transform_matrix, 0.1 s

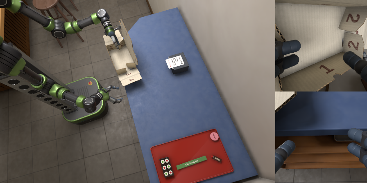R 480 -374 38, 79 -5 -61, -3 -100 5, 76, tips 0 -47 146, 12 46 147, -12 46 146. L 587 -29 94, 12 -63 -76, -7 -77 63, 59, tips 0 39 138, 12 -35 137, -12 -38 139. Base. Camera 569 -819 1137, 3 35 -93, 94 -33 -9
right matrix: 0.616 -0.026 0.787 0.480 0.020 -0.999 -0.048 -0.374 0.788 0.045 -0.615 0.038; gripper: 0.076; thumb: 0.000 -0.047 0.146; index: 0.012 0.046 0.147; middle: -0.012 0.046 0.146
left matrix: 0.991 -0.065 0.121 0.587 0.026 -0.773 -0.634 -0.029 0.134 0.631 -0.764 0.094; gripper: 0.059; thumb: 0.000 0.039 0.138; index: 0.012 -0.035 0.137; middle: -0.012 -0.038 0.139
base: 0.000 0.000 0.000

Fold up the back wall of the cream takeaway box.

right matrix: 0.617 -0.025 0.786 0.482 0.020 -0.999 -0.048 -0.373 0.786 0.046 -0.616 0.037; thumb: 0.000 -0.048 0.145; index: 0.012 0.045 0.147
left matrix: 0.994 -0.044 0.096 0.586 0.030 -0.755 -0.655 -0.027 0.101 0.654 -0.750 0.077; gripper: 0.077; thumb: 0.000 0.040 0.138; index: 0.012 -0.078 0.133; middle: -0.012 -0.042 0.140
